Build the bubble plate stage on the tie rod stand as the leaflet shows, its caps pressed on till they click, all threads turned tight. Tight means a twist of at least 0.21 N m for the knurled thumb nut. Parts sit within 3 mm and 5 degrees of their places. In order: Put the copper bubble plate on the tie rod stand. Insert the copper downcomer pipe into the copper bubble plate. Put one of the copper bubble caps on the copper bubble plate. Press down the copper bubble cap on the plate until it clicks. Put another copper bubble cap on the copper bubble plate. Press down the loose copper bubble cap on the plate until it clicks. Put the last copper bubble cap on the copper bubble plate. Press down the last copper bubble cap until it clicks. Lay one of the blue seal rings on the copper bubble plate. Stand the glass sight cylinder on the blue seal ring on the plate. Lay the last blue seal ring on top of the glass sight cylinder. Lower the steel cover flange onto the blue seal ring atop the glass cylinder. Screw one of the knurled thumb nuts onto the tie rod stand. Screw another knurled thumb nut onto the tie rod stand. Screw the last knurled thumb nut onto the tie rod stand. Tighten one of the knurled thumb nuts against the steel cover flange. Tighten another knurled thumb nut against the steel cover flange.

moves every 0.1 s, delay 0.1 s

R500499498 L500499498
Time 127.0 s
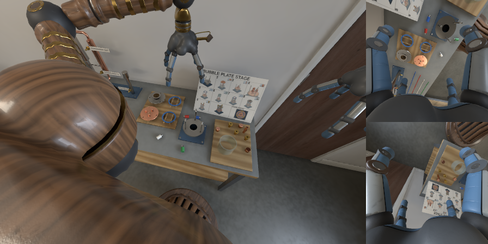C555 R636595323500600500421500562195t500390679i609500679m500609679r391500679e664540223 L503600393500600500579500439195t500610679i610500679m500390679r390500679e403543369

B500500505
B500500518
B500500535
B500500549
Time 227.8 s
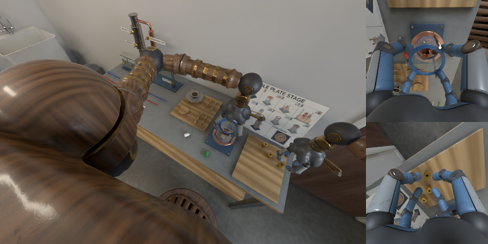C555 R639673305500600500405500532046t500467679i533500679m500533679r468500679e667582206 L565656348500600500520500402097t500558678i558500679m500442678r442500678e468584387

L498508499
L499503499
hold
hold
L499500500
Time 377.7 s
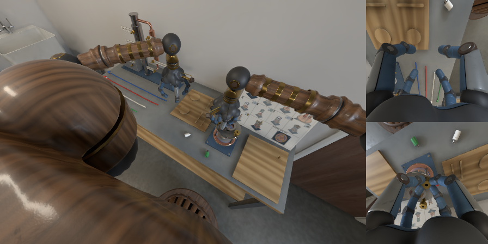C555 R552648348500600500519500598020t500480678i518504677m504519678r479496678e634576283 L491642397500600500521500402084t500552679i552500679m500448679r448500679e393577363

R502497498t500499500i501500500m500501500r499500500
R502496498t500499500m499501500
R502494498500498500500t500499499i501501499m499501499r499499499
R501490498500488500500t500498499i500501499m499501499r498499500
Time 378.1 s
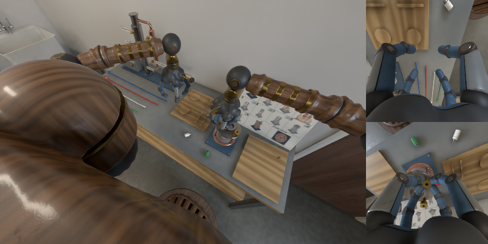C555 R553647348500600500520500598025t500478679i522503679m504522679r477496678e634576283 L491642397500600500521500402084t500552679i552500679m500448679r448500679e393577363

R500487498500477500500t500493499i506499499m498507499r493501500
R500487499500466500500t500493500i508498500m498507500r494502500
R502490500500458500500i507497501m497506501r495503501e500491501
R505494501500456500500e501491500
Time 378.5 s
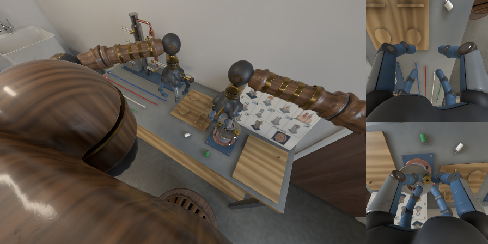C555 R553642348500600500478500598037t500471678i527502678m502527678r472497678e634573283 L491642397500600500521500402084t500552679i552500679m500448679r448500679e393577363

R508498502500457500500r499502501e500496500
R510499504500458500500e502500498
R512499505500458500500i501499500e501499499
R514500505500458500500e503499497
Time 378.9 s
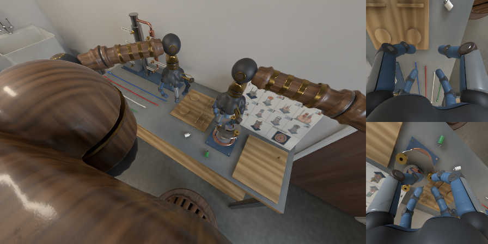C555 R557642351500600499418500557039t500470678i529501679m500529679r470500679e636571282 L491642397500600500521500402084t500552679i552500679m500448679r448500679e393578363

R516499506501458500500e504499496
R516499506501459500500e503499497
R516499506500459500500e503499497
R516499507500459500500e502498498
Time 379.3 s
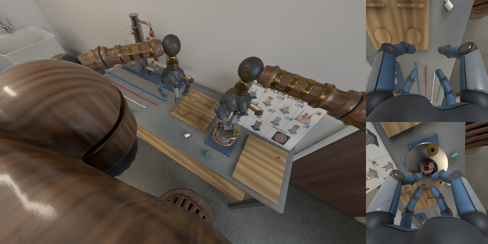C555 R564643354499600499400499496039t500470678i530500678m500529679r470500679e638571280 L491643397500600500521500402084t500552679i552500679m500448679r448500679e393578363

R516499507501459500500e502498499
R515498506501458500500e503498497
R514498504501457500500e502499498
R512498504501457500500e501498499
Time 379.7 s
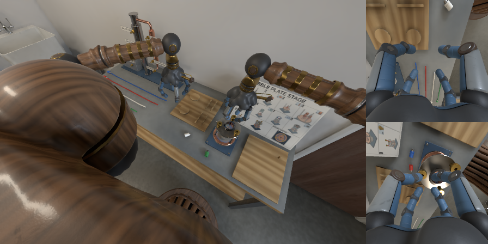C555 R570642357499600500418499443039t500470678i530500678m500529679r470500679e639570278 L491642397500600500521500402084t500552679i552500679m500448679r448500679e393578363

R509501502500457500500e500501500
R506499503501456499500e499499501
R504503501501455499500e499502501
R501505499500455500500e498503502
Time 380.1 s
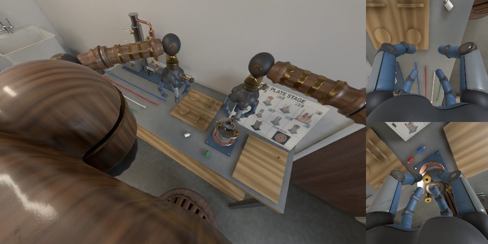C555 R574642359500600500472500404039t500470678i530500678m500529679r470500679e640568278 L491642397500600500521500402084t500552679i552500679m500448679r448500679e392578363

R500508498500455500500e498504502
R500510498500457500500e497505503
R500510498500465500500e498507502
R500509499501476500500e498506502
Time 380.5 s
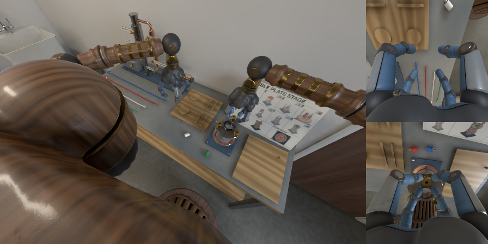C555 R574646359500600499542499409039t500470678i530500678m500529679r470500679e639570278 L491642397500600500521500402084t500552679i552500679m500448679r448500679e393577363

R500505498501488500500
hold
R500499498500500501500
hold
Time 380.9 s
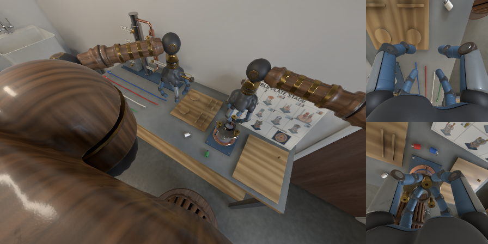C555 R574647359500600500552500415039t500470678i530500678m500529679r470500679e640570278 L491641397500600500521500402084t500552679i552500679m500448679r448500679e393577363

R501499499500500500500
hold
Rt500503500i497500500m500497500r504500499
R500499498500501500500t500504500i496500500m500496500r506500499
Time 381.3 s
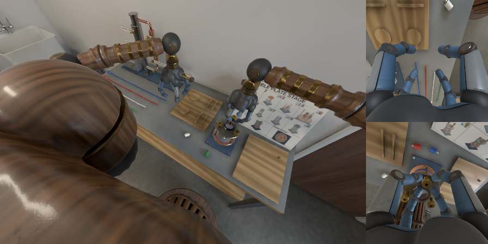C555 R574647359500600500552500415038t500471678i530500678m500529679r471500679e640570278 L491641397500600500521500402084t500552679i552500679m500448679r448500679e393577363

R500499498500502500500t500504500i496500500m500495500
R500499499500504500500t500504500i496500500m500495500r504500500
R500500499500506500500t500504500i496500500m500495500r504500500
R500500498500511500500t500504500i496500500m500495500r504500500
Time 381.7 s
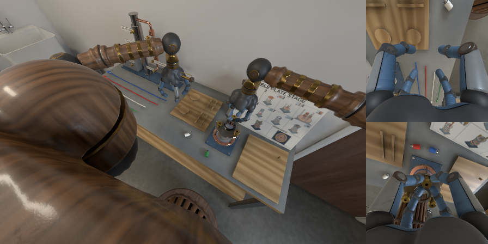C555 R574647359500600500547500412027t500477679i525500679m500523679r477500679e640570278 L491641397500600500521500402084t500552679i552500679m500448679r448500679e393577363

R500499498500518500500t500504500i495500500m500495500r500501500
R500499499501530500500t500499500i495500500m499500500r499500500e498500502
R501499499501541500500t500501500i499500500m499498499r502500500
R500499498500545500500t500512494i485501491m499481490r518499491
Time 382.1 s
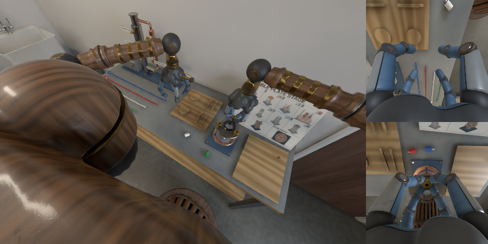C555 R574648359500600500504500400026t500477679i521499679m501522680r476501679e640572278 L491642397500600500521500402084t500552679i552500679m500448679r448500679e393578363

R500500498500546500500t500523487i470501479m499466478r533499479e497504503
R500500499500546500500t500530480i460501469m499457467r542499468
R500499498500546500500i462500471m499458468e498502502
R500498498500546500500t500528481r540500470
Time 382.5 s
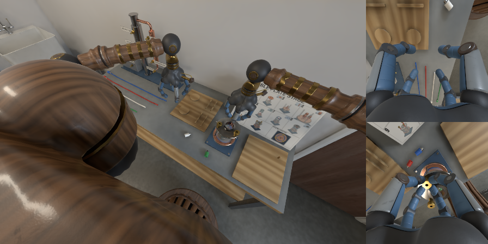C555 R574648359500600500438500422020t500480678i519500677m501520679r479500678e640573277 L491642397500600500521500402084t500552679i552500679m500448679r448500679e392578363

R500498499500545500500
R500498499500545500500e497503503
R500498499500546500500
R500498499500546500500e498502502
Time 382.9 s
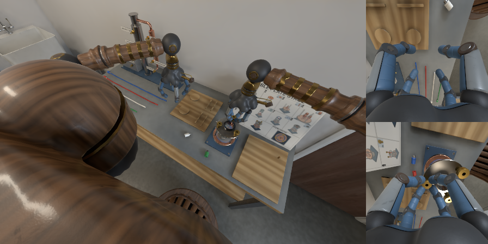C555 R574648359500600500402500480020t500480678i519500677m501520679r480501678e640575277 L491642397500600500521500402084t500552679i552500679m500448679r448500679e392577363

R500498499500545500500
R500498499500545500500
R501498499500546500500e497503503
R501498499500546500500
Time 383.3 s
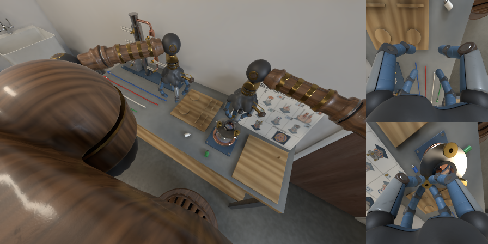C555 R574648359500600500413500549020t500480678i520499677m502520679r480501678e640576277 L491642397500600500521500402084t500552679i552500679m500448679r448500679e392577363

R501498499500546500500
R501498499500544500500e498505501
R501498499500540500500
R501498499500536500500e498502502
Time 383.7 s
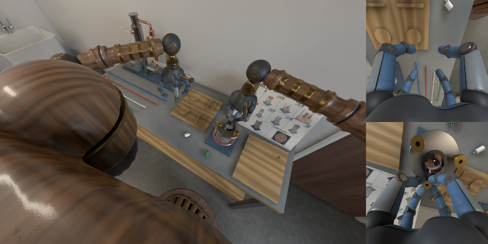C555 R574649359500600500455500589020t500480678i520498677m503520679r480502678e640579277 L491642397500600500521500402084t500552679i552500679m500448679r448500679e393578363

R501498499500532500500i462504472m495459468r539496471
R501498499500524500500i462508472m491459469r538492472
R500498499500512500500
Rt501527481i462511472m487460469r538490472
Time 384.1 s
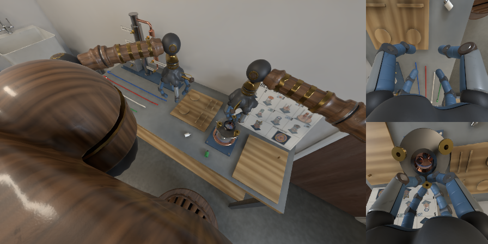C555 R574648359500600500496500600019t500480678i519494677m508519678r481506677e639580277 L491642397500600500521500402084t500552679i552500679m500448679r448500679e393577363

hold
Rt501528481i462512471m487460469r538489471
R501498498500505500500
R501498498500519500500t501527481i462512472m486460469r539488471e499500501
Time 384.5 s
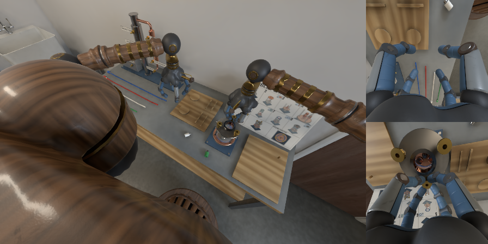C555 R574648359500600500499500600019t500481678i519496677m507519678r480505678e639580277 L491642397500600500521500402084t500552679i552500679m500448679r448500679e393577363

R501498499500530500500t501527482
R501498499500533500500t501527482i462512472m485460469r539488471
R501498498501529500500t502528481i463512472m483460469r539488471
R501498499501516499500t502528481i464514473m482460469r539485471e498500502
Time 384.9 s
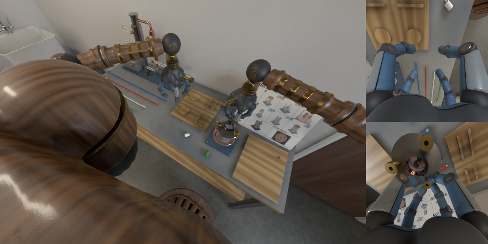C555 R574648359499600500538501592018t500481677i518495677m508518678r480507677e639581277 L491642397500600500521500402084t500552679i552500679m500448679r448500679e393577363

R502498499500505499500t502527482i466516474m481460469r540482470
Rt502527481i466518474m480461469r540481469
Rt502527481i467518474r540480469
R503498498500505500500t502528481i467519474m479461469r540479468
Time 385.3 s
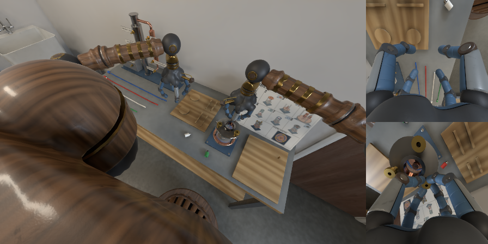C555 R574648359500600500546500589017t500481677i517494676m508518677r480507678e639581277 L491642397500600500521500402084t500552679i552500679m500448679r448500679e393577363

R503498498500516500500t502528481i467520474r540478468
R502498498500520500500t502528481i467521474m478461469r540477468
R503498498501513500500t503528481i468522475m477462469r540475468
Rt503528480i468523475m476462469r540473467
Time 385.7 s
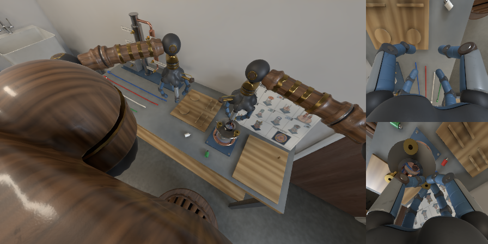C555 R574648359500600500561500579016t500480678i517499676m508516677r480509678e639583277 L491642397500600500521500402084t500552679i552500679m500448679r448500679e393577363

R502498496t503530480i471505479m475466472
R497499496500501501500t503532478i480485484m498475482r536480470
Rt500525483i491485494m520484489r528514479
Rm520484489
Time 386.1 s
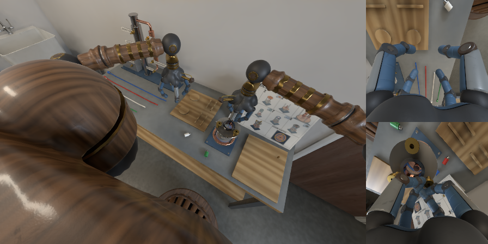C555 R574648359500600500564500577000t500483676i496505663m481500665r489486672e639583278 L491642398500600500521500402084t500552679i552500679m500448679r448500679e393578364

Rt500495503i523496516m516517514r491510507
Rt500489503i531497515m514526513r484510507
Rt500484503i529498511m512528511r480510506
R500504501t500490501i527499509m509529509
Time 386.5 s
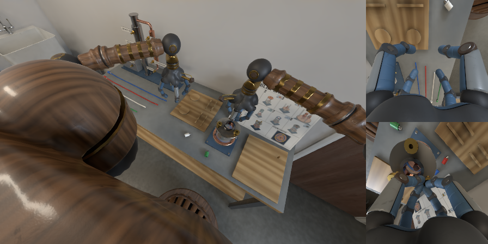C555 R574647359500600500564500577013t500476678i511500672m492509672r480494677e639583278 L491642398500600500521500402084t500552679i552500679m500448679r448500679e393578364

Rt500497500i525500508m507527508r493504501
Ri525500509m507527509
Ri525501510m507517506
Ri527501511m501498500
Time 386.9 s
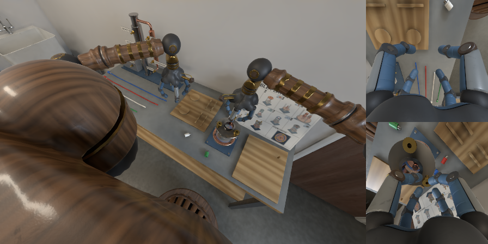C555 R574647359500600500564500577049t500470679i519498672m502539681r470500679e639582277 L491642398500600500521500402084t500552679i552500679m500448679r448500679e393578363

Ri529502511m499491498
Ri531502512m498491498
Ri501501501
Ri487500496
